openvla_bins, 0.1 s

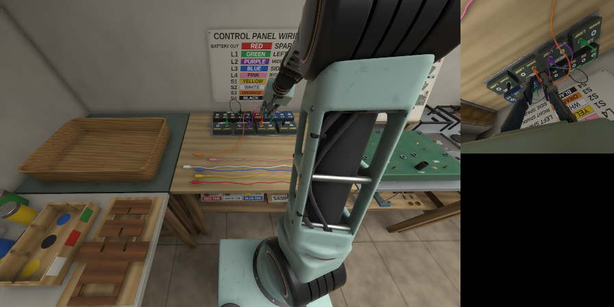R 164 -186 705, -6 24 97, -97 -26 0, 21. Base. Camera 565, 0 -65 -76

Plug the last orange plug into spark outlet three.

123 129 119 121 127 140 39 128 128 128
